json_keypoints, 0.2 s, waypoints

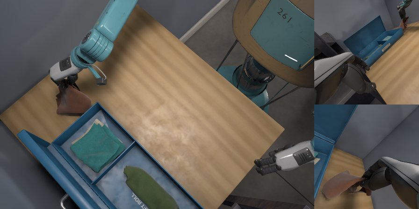R 654 -419 968, 14 -10 -98, 81 -56 17, 0, tips 15 38 125, 21 52 126, 3 51 126. L 409 189 1004, 16 -22 -96, -95 24 -21, 41, tips 15 -19 124, 21 -75 125, 4 -75 125. Base. Camera 682 9 1773, -22 -20 -96, -69 72 1
{"right": {"points": [636.7, -406.4, 1086.0, 645.6, -413.0, 966.1, 661.8, -424.2, 969.6], "thumb": [14.9, 37.7, 125.2], "index": [20.9, 51.8, 125.6], "middle": [3.0, 51.3, 126.2]}, "left": {"points": [390.3, 215.0, 1119.9, 380.3, 196.4, 997.9, 438.1, 181.6, 1010.7], "thumb": [14.6, -18.7, 124.1], "index": [21.5, -74.6, 125.2], "middle": [3.7, -74.8, 125.2]}, "base": [0.0, 0.0, 0.000]}

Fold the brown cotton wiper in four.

{"right": {"points": [610.7, -397.7, 1097.9, 620.6, -404.7, 978.0, 637.2, -416.0, 981.8], "thumb": [17.1, 59.7, 117.2], "index": [20.3, 38.8, 119.7], "middle": [4.4, 43.3, 122.3]}, "left": {"points": [395.0, 212.5, 1119.4, 383.8, 185.9, 998.9, 441.4, 169.9, 1012.7], "thumb": [14.7, -18.4, 124.1], "index": [21.4, -74.7, 125.2], "middle": [3.8, -74.9, 125.1]}}
